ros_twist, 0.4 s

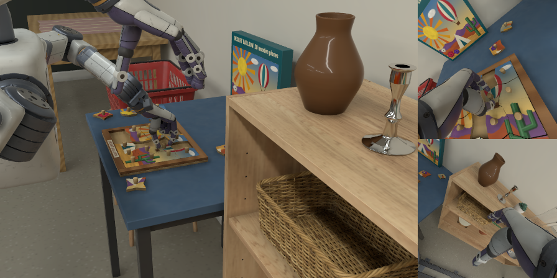R 278 -332 419, 0 0 -100, 100 0 0, 96, tips 15 -12 123, 21 106 124, 4 106 125, -13 107 122, -28 104 102. L 450 251 34, 0 0 -100, -98 -19 0, 13, tips 15 -27 124, 16 -66 125, 6 -44 66, -10 -42 58, -22 -40 52. Camera 108 -967 624, 34 84 -42, 93 -37 0

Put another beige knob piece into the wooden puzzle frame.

right_twist: {linear: {x: 0.000, y: 0.000, z: 0.000}, angular: {x: 0.00, y: 0.00, z: 0.00}}
right_gripper: {position: 0.096}
right_thumb: {thumb_x: 0.000, thumb_y: 0.000, thumb_z: 0.000}
right_index: {index_x: 0.000, index_y: 0.000, index_z: 0.000}
right_middle: {middle_x: 0.000, middle_y: 0.000, middle_z: 0.000}
right_ring: {ring_x: 0.000, ring_y: 0.000, ring_z: 0.000}
right_little: {little_x: 0.000, little_y: 0.000, little_z: 0.000}
left_twist: {linear: {x: 0.056, y: -0.027, z: 0.078}, angular: {x: 0.00, y: 0.00, z: -0.04}}
left_gripper: {position: 0.014}
left_thumb: {thumb_x: 0.000, thumb_y: 0.000, thumb_z: 0.000}
left_index: {index_x: 0.000, index_y: 0.000, index_z: 0.000}
left_middle: {middle_x: 0.000, middle_y: 0.001, middle_z: 0.014}
left_ring: {ring_x: 0.001, ring_y: 0.007, ring_z: 0.015}
left_little: {little_x: -0.001, little_y: 0.002, little_z: 0.007}
